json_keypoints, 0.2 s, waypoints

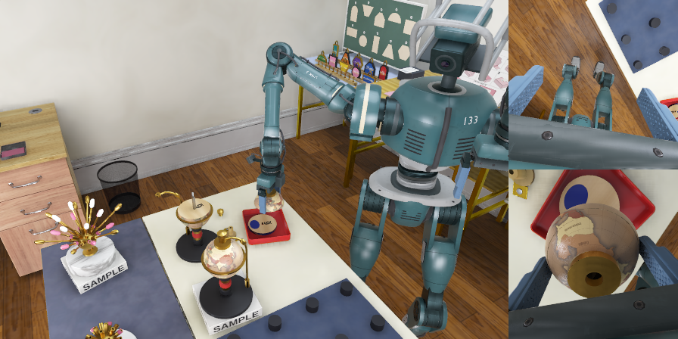R 177 -472 908, 0 0 -100, -98 21 0, 100. L 479 44 1256, 0 0 -100, 0 -100 0, 110. Base. Camera 1189 -229 1723, -80 -24 -55, -28 96 -1
{"right": {"points": [177.2, -472.6, 1028.4, 236.1, -484.6, 908.4, 118.6, -459.9, 908.3]}, "left": {"points": [478.7, 43.6, 1376.3, 478.7, -21.4, 1256.3, 478.7, 108.6, 1256.3]}, "base": [0.0, 0.0, 0.000]}

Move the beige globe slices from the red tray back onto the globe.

{"right": {"points": [182.1, -478.4, 1070.4, 238.3, -488.9, 950.4, 126.1, -467.4, 950.3]}, "left": {"points": [478.6, 43.7, 1376.3, 478.6, -21.3, 1256.3, 478.7, 108.7, 1256.3]}}
